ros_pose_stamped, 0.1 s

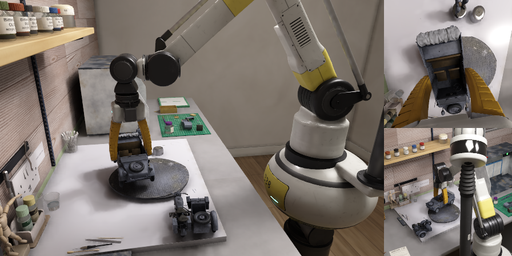R 594 -61 83, 1 0 -100, -98 -18 -1, 80. Camera 556 715 467, -17 -92 -36, -98 18 1
pose: {position: {x: 0.5938, y: -0.0614, z: 0.0833}, orientation: {x: -0.768, y: 0.641, z: -0.004, w: 0.002}}
gripper: {position: 0.0799}

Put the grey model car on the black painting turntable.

pose: {position: {x: 0.5566, y: -0.0505, z: 0.0843}, orientation: {x: -0.767, y: 0.641, z: 0.001, w: 0.000}}
gripper: {position: 0.0761}
